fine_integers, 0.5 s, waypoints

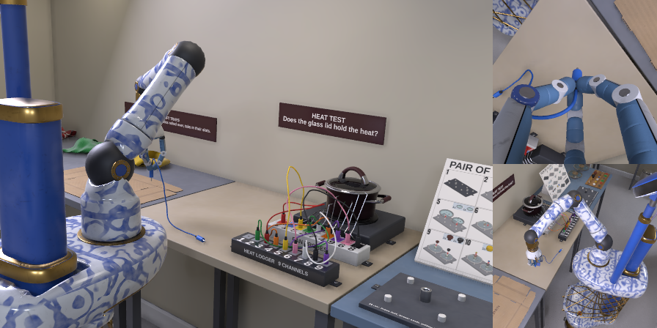R 448 200 160, -2 -8 -100, 99 11 -3, 2, tips 0 -8 146, 9 5 146, -8 5 147. Base. Camera -832 -868 590, 84 48 -24, 50 -87 4
44769,20047,15990,20691,23124,-1196,218,0,-800,14633,884,549,14584,-761,453,14679,0,0,0

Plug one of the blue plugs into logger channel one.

45682,5798,14338,27289,15142,-659,0,0,-434,14443,-51,-15,14008,-181,397,14452,-5,-24,-1
